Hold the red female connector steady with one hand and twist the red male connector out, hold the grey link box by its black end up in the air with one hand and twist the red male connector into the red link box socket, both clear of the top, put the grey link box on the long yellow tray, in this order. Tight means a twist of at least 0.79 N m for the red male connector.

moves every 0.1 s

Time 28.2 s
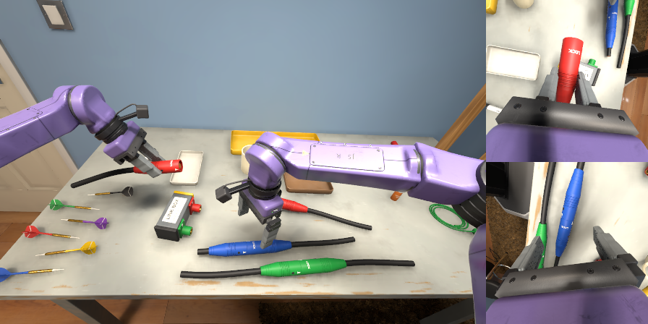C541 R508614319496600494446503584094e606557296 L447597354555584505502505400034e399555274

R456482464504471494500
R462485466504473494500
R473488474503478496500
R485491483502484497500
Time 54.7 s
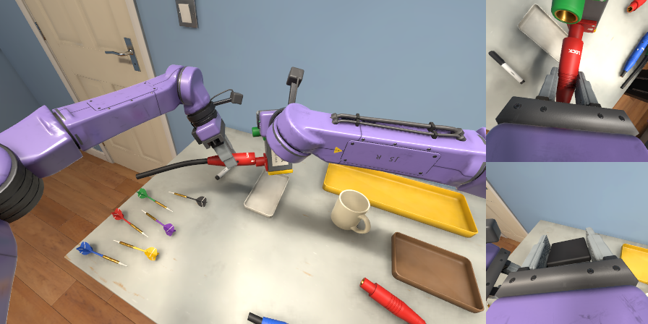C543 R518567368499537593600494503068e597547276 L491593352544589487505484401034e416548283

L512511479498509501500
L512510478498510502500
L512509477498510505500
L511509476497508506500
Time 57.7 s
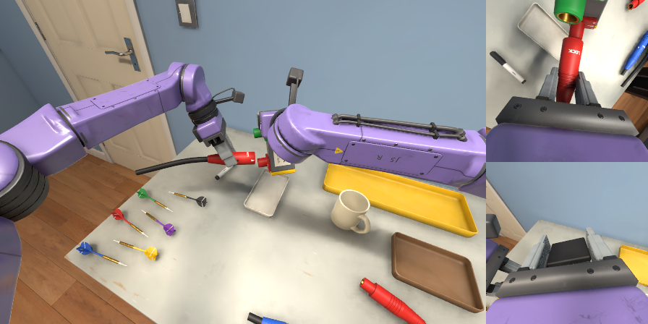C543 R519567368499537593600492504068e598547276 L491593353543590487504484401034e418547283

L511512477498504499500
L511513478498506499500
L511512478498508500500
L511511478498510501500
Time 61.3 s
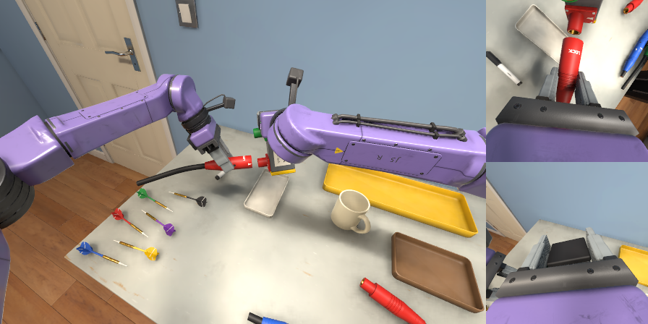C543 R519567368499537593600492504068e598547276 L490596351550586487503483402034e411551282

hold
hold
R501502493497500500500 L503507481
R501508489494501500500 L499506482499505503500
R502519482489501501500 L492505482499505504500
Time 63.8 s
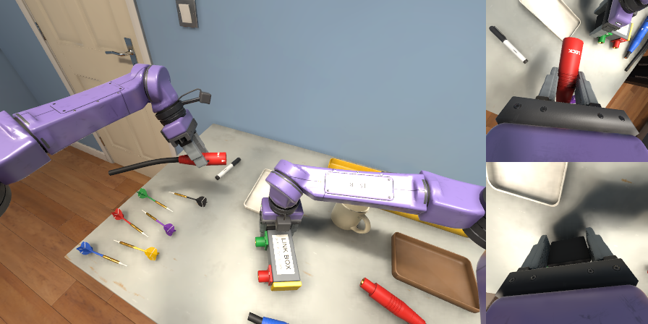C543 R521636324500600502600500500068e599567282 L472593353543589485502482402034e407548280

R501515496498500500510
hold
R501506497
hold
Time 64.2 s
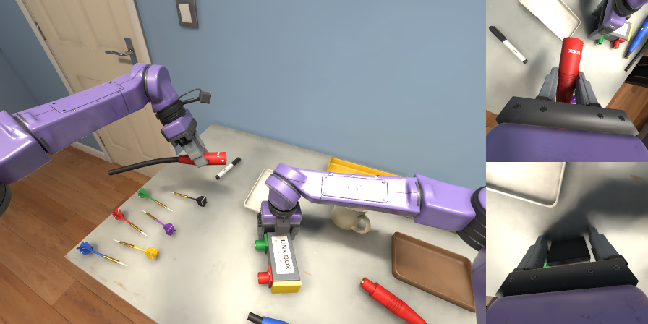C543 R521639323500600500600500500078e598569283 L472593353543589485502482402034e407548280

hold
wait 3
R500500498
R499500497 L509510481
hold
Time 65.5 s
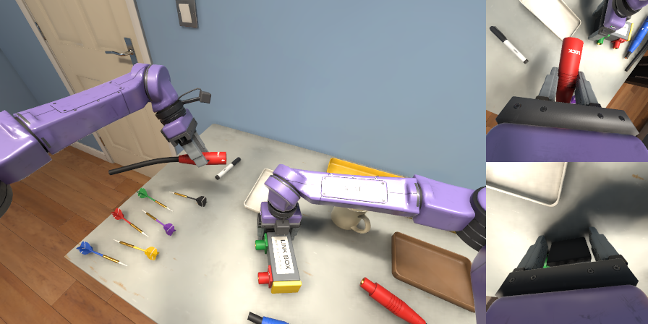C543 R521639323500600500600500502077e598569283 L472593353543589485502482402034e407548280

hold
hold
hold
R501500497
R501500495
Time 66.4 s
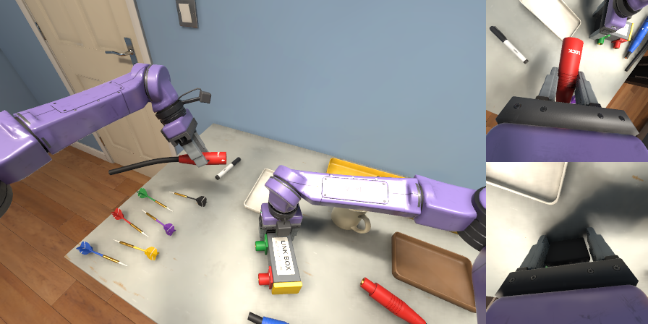C543 R522639323500600500600500505071e599569283 L472593353543589485502482402034e407548280

hold
R500501497500499500460
R500501497500499500460
R501501497500499500460
R501501497500500500490
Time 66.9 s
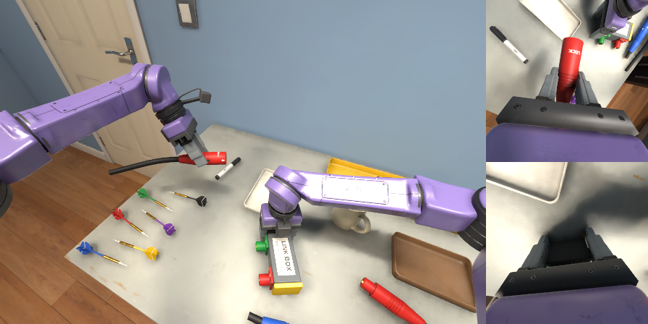C543 R522639322500600500600500505068e599569283 L472593353543589485502482402034e407548280

R501501497500500500490
R501501497500500500490
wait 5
R501497498
R500492498502500500500
R500483499504500500500
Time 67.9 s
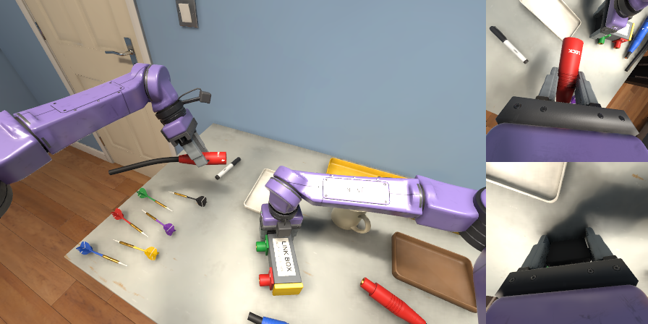C543 R522639322500600501600500505068e599569283 L472593353543589485502482402034e407548280

R500472501506500500500
R500461506509500501500
R500451513512500501500
R499445522518501501500
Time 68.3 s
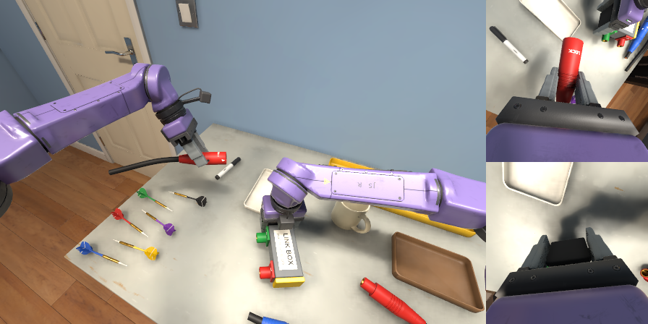C543 R522630324500599511600500505068e601564281 L472593353543589485502482402034e407548280

R498441531523501501500
R497440538527501501500
R496438543529501501500
R496437546531500501500
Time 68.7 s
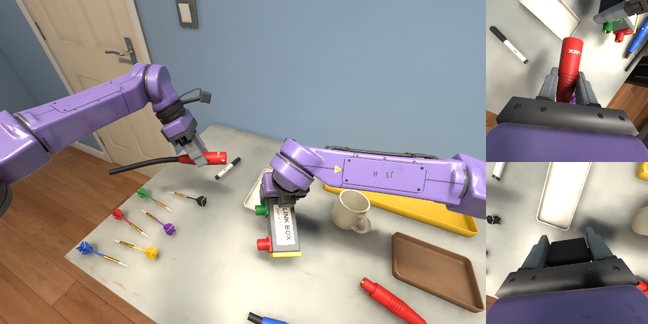C543 R521610337499591541600499504068e601557278 L472593353543589485502482402034e407548280

R497435546531501501500
R497435546532500501500
R497434545531501502500e486497509
R496434545532500502500 L511509479
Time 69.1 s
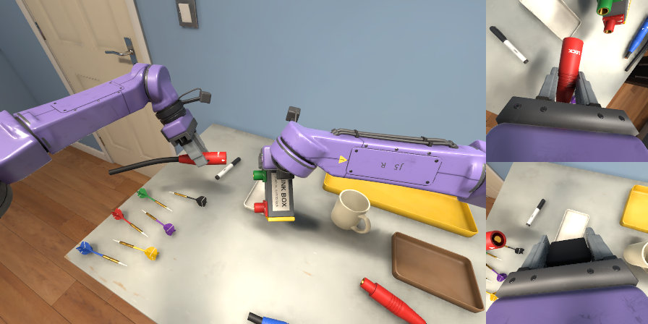C543 R520591353498572570600499503068e600551276 L472593353543589485502482402034e407548280

R497434544531500502500 L514509479
R497439540529500501500 L519510479
R498444535526500501500 L525510478
R498456526520501501500 L530510478
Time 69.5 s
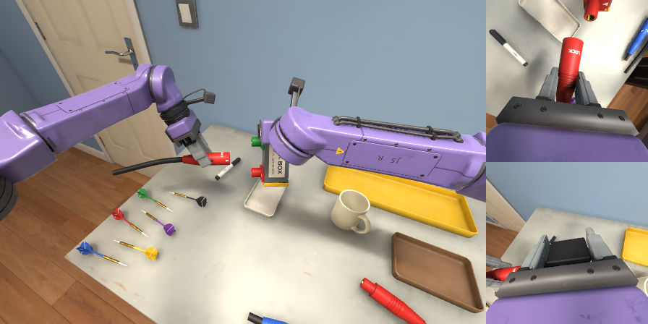C543 R519573366498547588600500503068e598549277 L476594353543589484502482402034e409548280

R499467517515500500500 L533510478
R500480508 L533510478
R500489502504500500500 L531510478
L526509478
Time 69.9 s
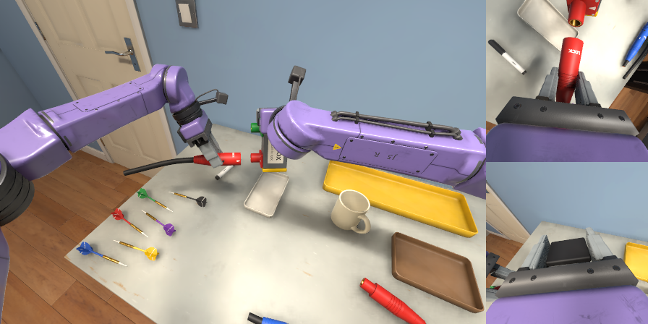C543 R518567370498538593600499502068e597548277 L483594353543589484502482402034e413549282

L521509477498506503500
R500498497 L516509477
hold
hold
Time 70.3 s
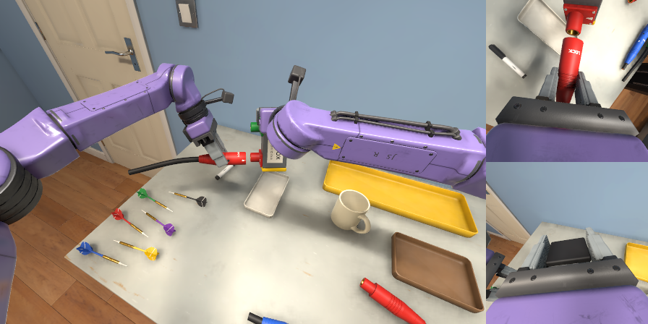C543 R518567370498537593600500502068e597548277 L485593353543589484502482402034e415548283

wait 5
R501497495 L508510475
hold
hold
R500498496
hold
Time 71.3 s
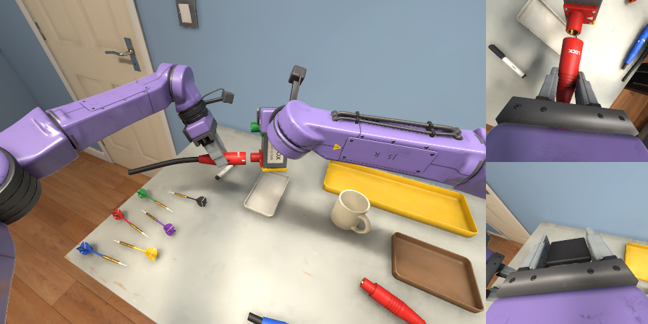C543 R518567370498537593600500502068e597548277 L485593353543589484502482402034e415548283

L508511477
hold
L510511477
L512511477498506504500
L514510478
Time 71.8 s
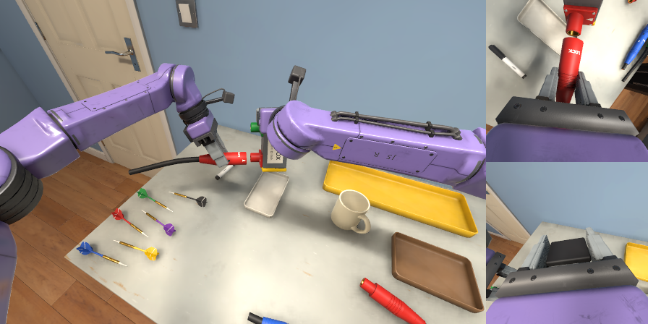C543 R518567370498537593600500502068e597548277 L486593353543589484502482402034e416548283

L514510478
hold
L511511476
L509511476498505503500
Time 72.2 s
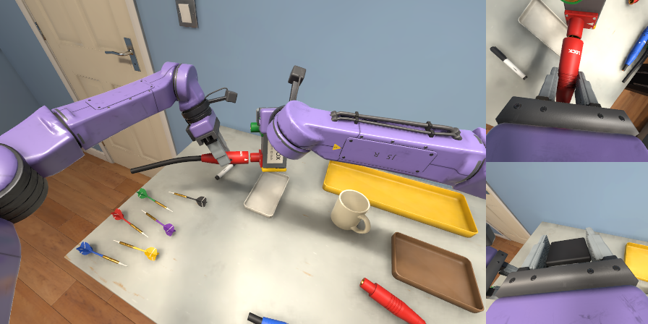C543 R518567370498537593600500502068e597548277 L487593354542589485502482402034e417548283

hold
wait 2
L509511475
L510511475498507503500
L511512475
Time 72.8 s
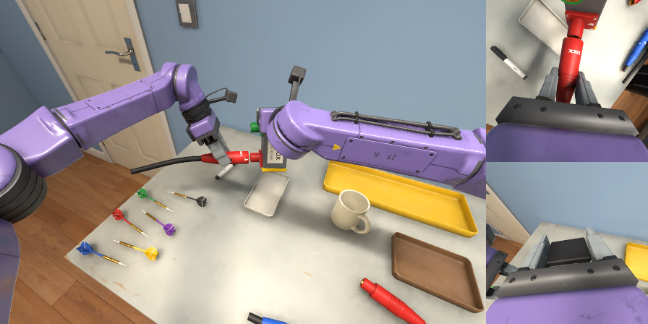C543 R518567370498537593600500502068e597548277 L487593354542589485503483402034e417548283

L512512475
L512512475
L512511476
L512511476
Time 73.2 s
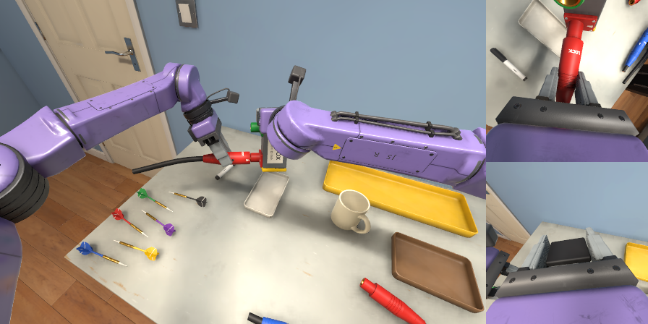C543 R518567370498537593600500502068e597548277 L488593354542589485502483402034e418548284

hold
L511511475
L511511475
hold
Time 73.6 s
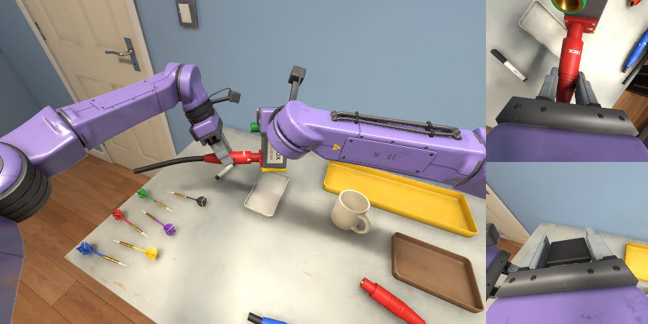C543 R518567370498537593600500502068e597548277 L489593354542589485502483402034e418548284

L512512475
L512512475
L513512474
L513512474
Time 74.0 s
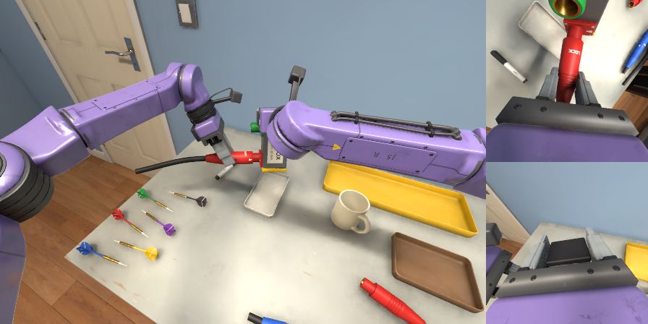C543 R518567370498537593600499502068e597548277 L490593354542589485502483402034e419548284

L513512474
L514511474
L514511475
L514512474
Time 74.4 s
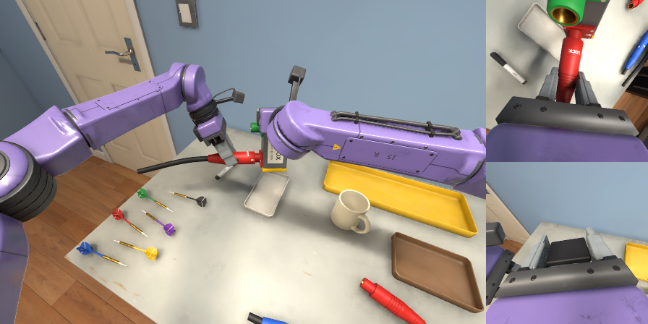C543 R518567370498538593600499502068e597548277 L492593354542589485502483402034e420549284

L514512474
L514512474498507503500
L514512474
L514512474
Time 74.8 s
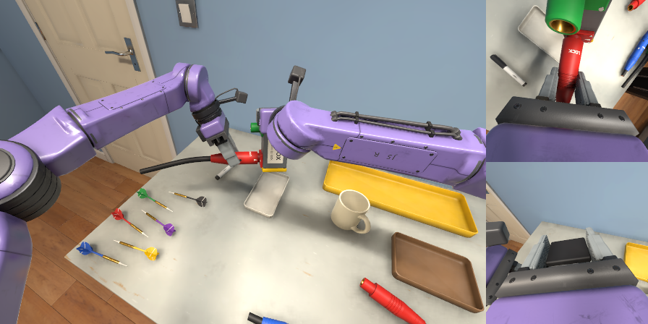C543 R518567370498538593600499502068e597548277 L493593354543589485502483401034e421549285

L513512474
L512512474
L511512474
L511512473
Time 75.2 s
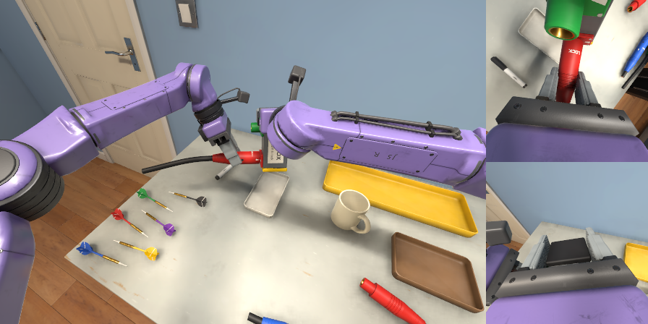C543 R519567370498537593600499502068e597548277 L495593354543589486502483401034e422549285

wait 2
R501499496 L509511473
L508512473
hold
R501499496500500500500
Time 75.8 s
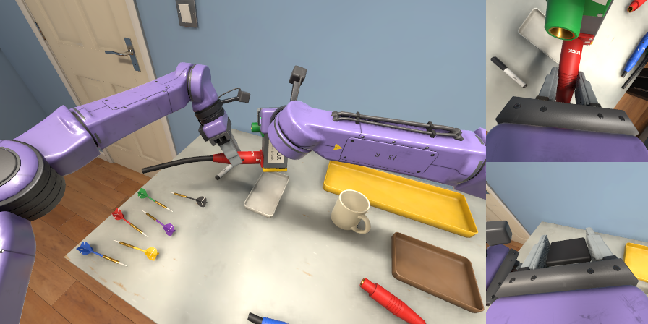C543 R519567370498537593600499502068e597548277 L495593354542589486502483401034e422549285

hold
hold
R500500500496500500500 L508510475501506503500
R500501503492500500500 L507509477505506503500
R500504508486500499500 L506506481512505502500
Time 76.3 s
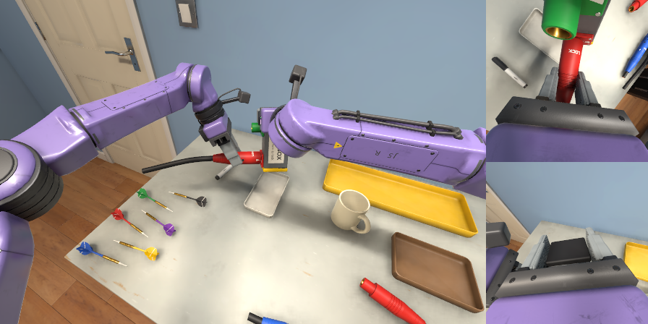C543 R519568371498540592600499502068e597548277 L495593354542590488502486401034e421548284

R500507511481500499500 L505505484517504502500
R500509513478500499500 L504503487520503502500
R500511513476501499500 L502501490521502502500
R499513510476500499500 L502500492522501501500
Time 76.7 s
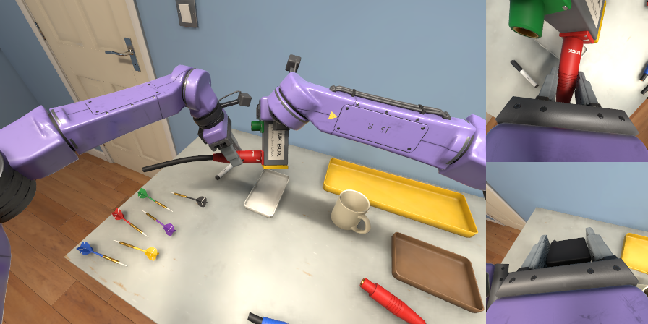C543 R519571375498559581600499503068e592548280 L495593355542591506502506400034e414546281

R497515507476499498500 L501498494522501501500
R494517504476498498500 L500497496523500501500
R492519501475498498500 L499495498523500501500
R489522497474496497500 L500495498524500501500
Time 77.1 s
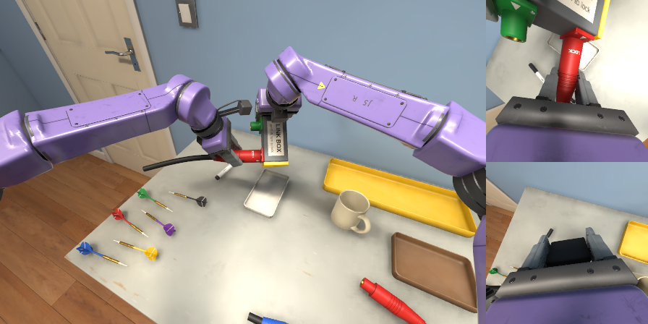C543 R518576380499577564600499503068e584547284 L495592355542586528502529404034e407544277

R486525492474495496500 L500495498524500501500
R483524487478494496500 L500496498526500501500
R481521483482493496500 L500496499529500502500
R481516480 L500496499533500502500e501497499
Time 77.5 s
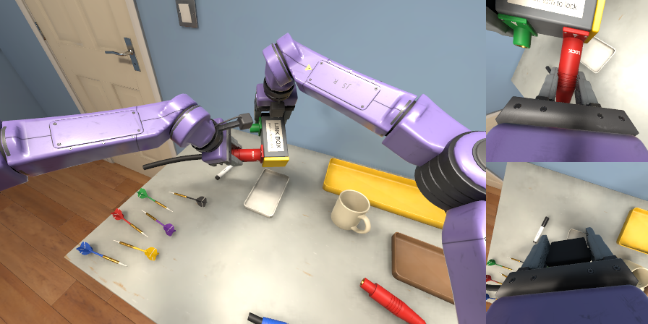C543 R518581383500590544600499503068e572547287 L495591356542576550502554416034e402542273

R481513477 L500497498536500502500e506490497
L499498497537500503500e510490499
L499498496537500502500
L499498495538500502500
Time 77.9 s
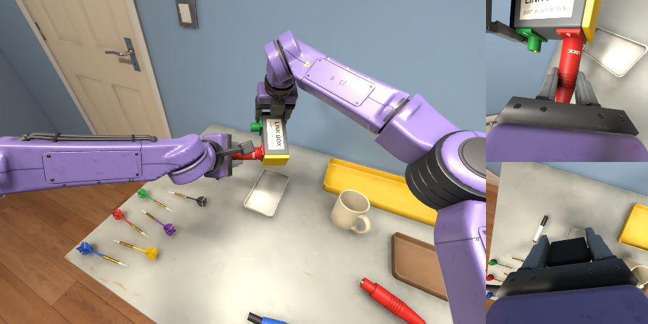C543 R519581384499591541600501501068e570548288 L495590357541552575501582443034e401538270

R478512473496490495500 L499498494539500502500
R477513473 L498498493537500501500
L498497493529500501500
hold
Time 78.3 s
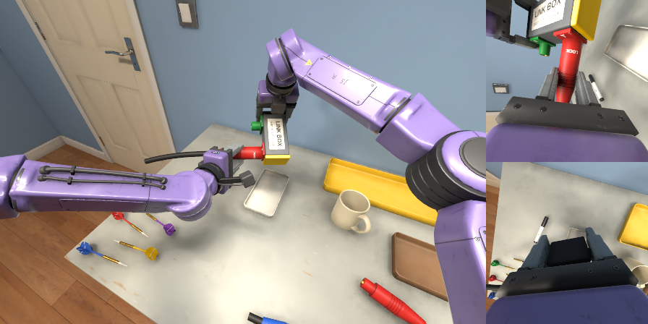C543 R519581384499591541600501500068e570547287 L496590357542521588500597476034e400545273

hold
hold
hold
L499499495
L500500496500500501500
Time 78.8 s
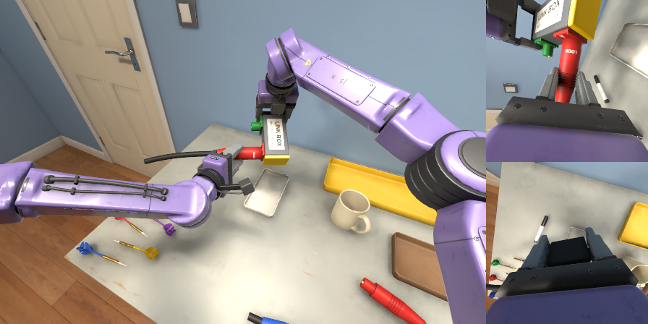C543 R519581384499592540600502500068e570547287 L495589357542517589500598482034e399546274

L500499496
hold
R477513473
hold
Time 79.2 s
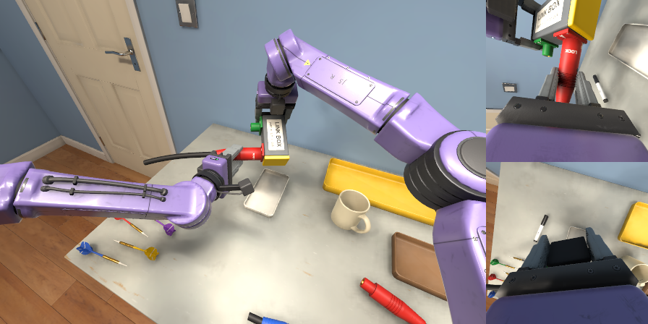C543 R519581384499592539600501500068e570548288 L495590356541517589500598481034e399546274

hold
L501498499
L500499496500500501500
hold
hold
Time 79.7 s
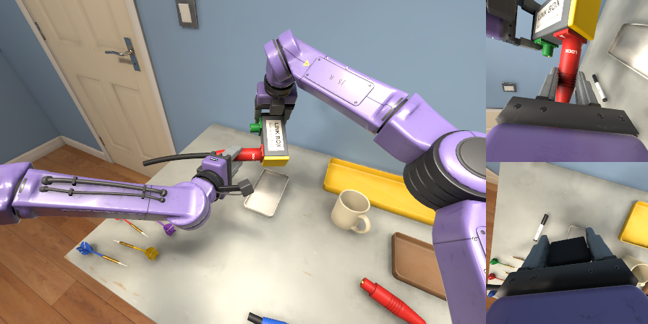C543 R518582383499592539600501501068e570548288 L495590356541518589500598481034e399546274

hold
L501499498
L501499498501500500526
hold
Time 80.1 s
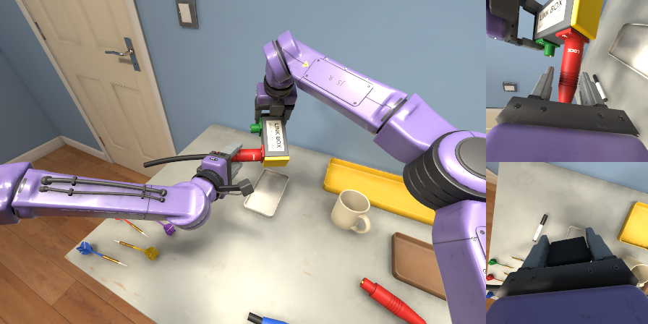C543 R520582384501592540600499501068e570548288 L495590356541517590500598481060e399546274

hold
hold
hold
L499498494501500500500
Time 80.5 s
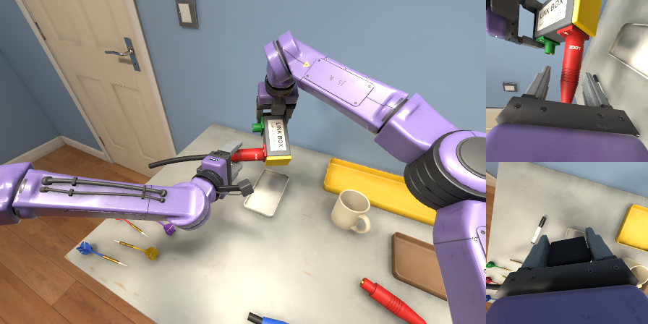C543 R520581385501591541600499500068e570547288 L495590356541517590500598481060e399546274

L497496489502499500500
L492494481
L487492472499500500500
R475511470496488497500 L481488468494500500500
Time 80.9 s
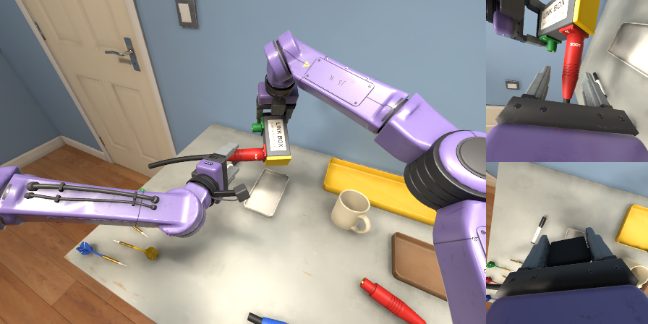C543 R520582385501591541600499500068e570547287 L492588351541516590501598482060e396546271

R476511470495487497500 L476485466489500500500
R477511470495484497500 L472481468483500500500
R479511470495482497500 L470479470479500500500
R481512469494480497500 L469477472476500499500
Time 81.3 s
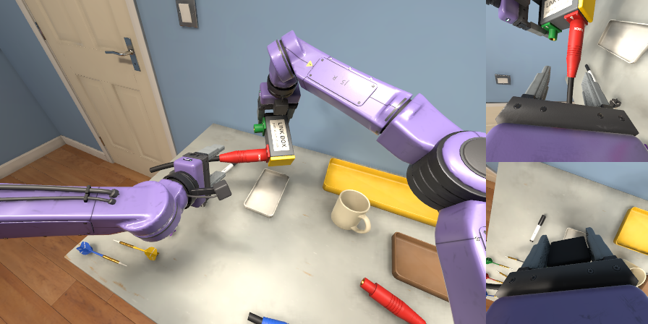C543 R521582384499592540600498506068e571548287 L483583342540532586500594465060e387541259

R483513468494478497500 L469475473474500499500e486484463
R486513468493475497500 L468473473473500498500
R488514467493472497500 L468472473473500498500
R489515467493470497500 L469472473473500498500
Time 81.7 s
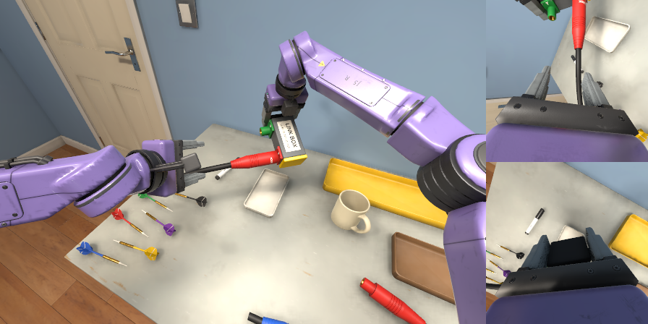C543 R524583383494593537598498521068e575549287 L473576335540554574501581441060e380538243

R491514466493468497500 L470472472473500498500
R492515465492468496500 L469472471473501498500e497508505
R492515464492467496500 L469472471473501498500e499508511
R492516464492467495500 L471474472474501499500
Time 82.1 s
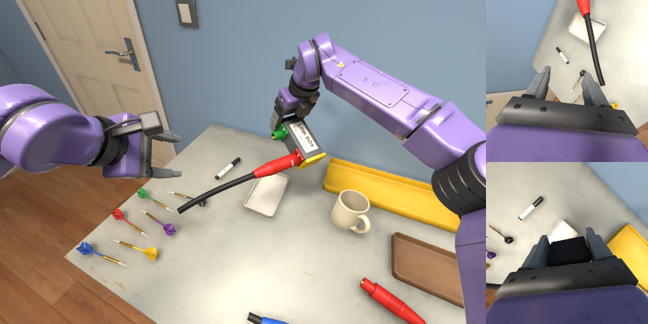C543 R530584381487594532590498543068e581550286 L463568328541571557503562421060e375541237

R492516464492466495500 L474477474476501499500
R493517463492466495500 L480481479481501499500
R494517462492466494500 L486485483487501499500e510493520
R493517462492465494500
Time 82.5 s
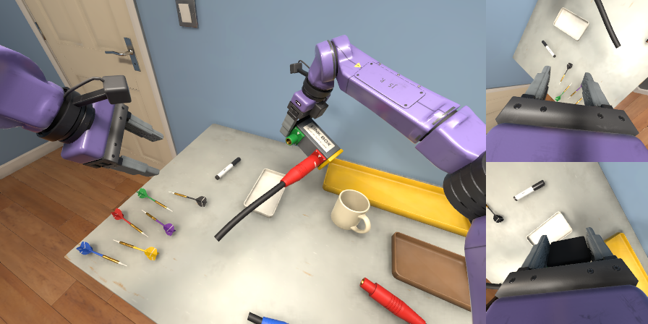C543 R536586379481595525577498564068e585551285 L457563323542580542502545411060e374542236

R493517462492465493500 L496495492496500500500
R493518462492465493500
R493519461492465492500
R494519461492465492500
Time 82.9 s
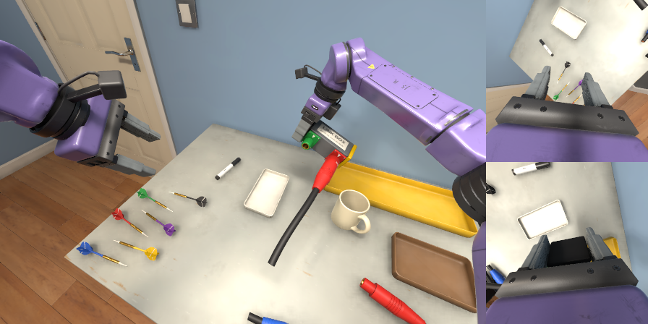C543 R543588377479596518559498581068e588552284 L456562322542581540502543410060e374542236

R494519460492465492500 L500499496
R494520461492465492500
R494521461492464492500
R494521461492464491500
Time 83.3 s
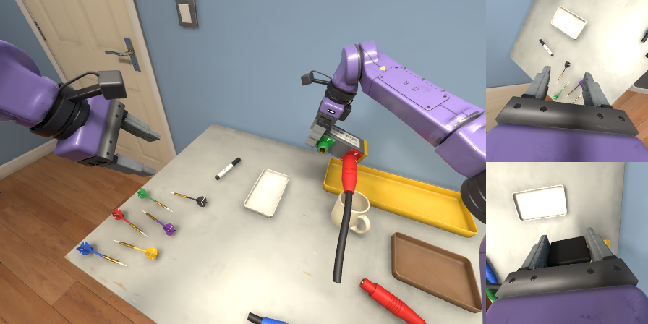C543 R550590375479597511537498593068e591552283 L456562322542581540502543410060e374542236

R495521462493464491500
R496521462493465491500
R497521463493465491500
R498521464493465491500
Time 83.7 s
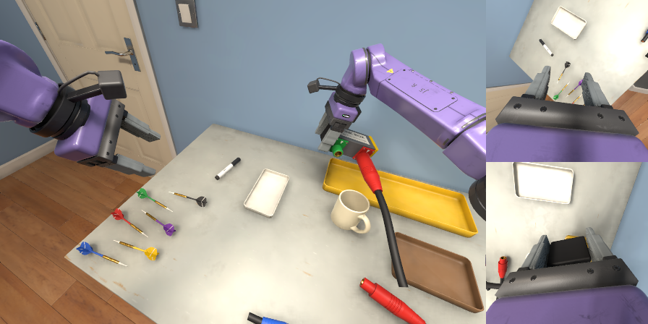C543 R557592372481598505512498599068e593552281 L456562322542581540502543410060e374542236

R498521465493465491500
R499521466494466490500
R500521466494466490500
R500520467494467490500
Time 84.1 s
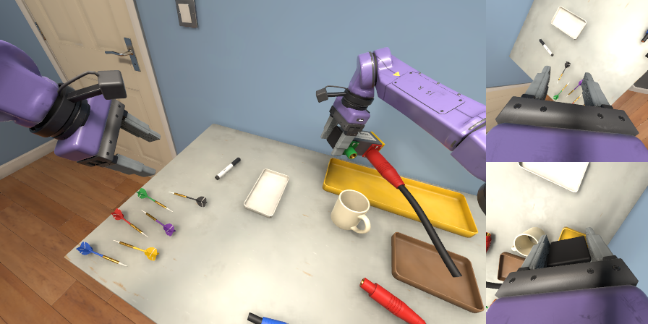C543 R563594369485599500486497599068e595552280 L456562322542581540502543410060e374542236

R500519468494467491500
R500519470495467491500
R501519471496467492500
R501519472496468492500
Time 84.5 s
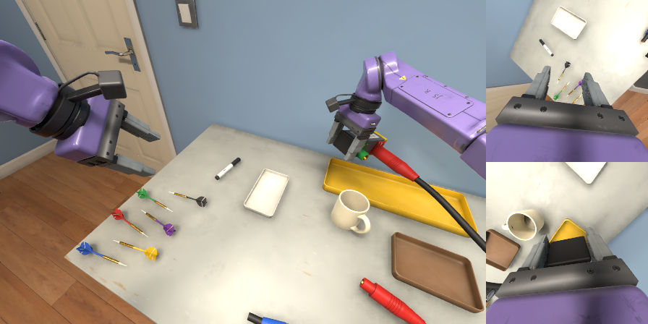C543 R570597367489599497462498592068e597551279 L456562322542581540502543410060e374542236

R501517474497469492500
R501517476497470492500
R501517477498470492500
R500519479498471493500
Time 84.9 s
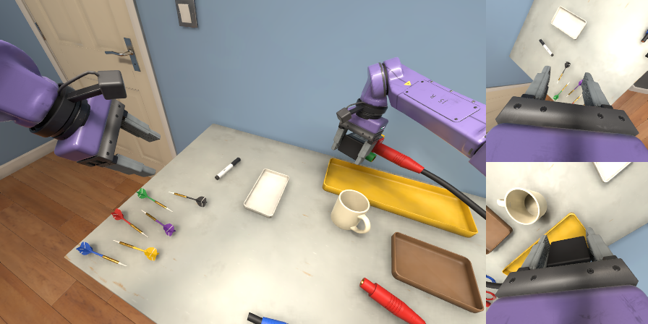C543 R575600365493600496440499580068e599552277 L456562322542581540502543410060e374542236

R499522480498473493500
R498525482498475494500
R496528483498477495500
R495530484498479496500
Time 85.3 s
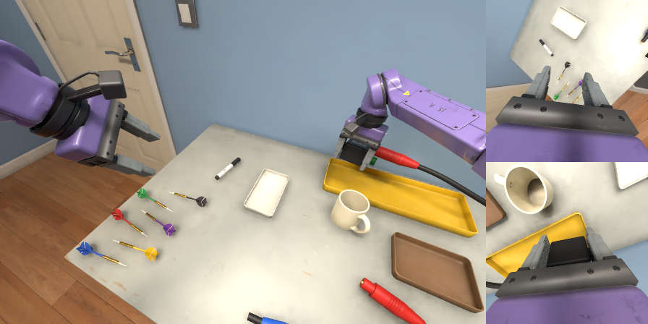C543 R578606363495600495424500565068e602553276 L456562322542581540502543410060e374542236

R494530484499481497500e479522523
R492529485499483497500e477522524
R491527486499485497500e476521524
R490524487498487497500e472517525
